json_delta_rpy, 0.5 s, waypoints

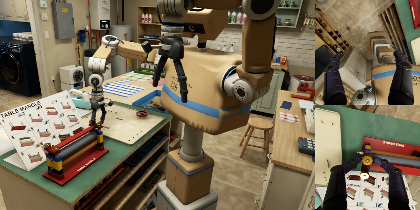R 387 -307 179, 0 0 -100, 80 60 0, 29, tips 0 -23 146, 0 23 147. L 340 231 521, 0 0 -100, 0 -100 0, 126, tips 0 75 146, 0 -74 147. Base. Camera 704 741 725, -50 -78 -38, -85 53 4

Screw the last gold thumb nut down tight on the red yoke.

{"right": {"position": {"x": 0.0, "y": 0.8, "z": 0.5}, "rotation": {"roll": -0.2, "pitch": 0.1, "yaw": 61.2}, "grip": 0.27, "thumb": {"thumb_x": 0.0, "thumb_y": -2.7, "thumb_z": 0.1}, "index": {"index_x": 0.0, "index_y": 2.3, "index_z": 0.0}}, "left": {"position": {"x": 0.0, "y": -0.1, "z": 0.1}, "rotation": {"roll": 0.0, "pitch": -0.1, "yaw": 0.0}}}
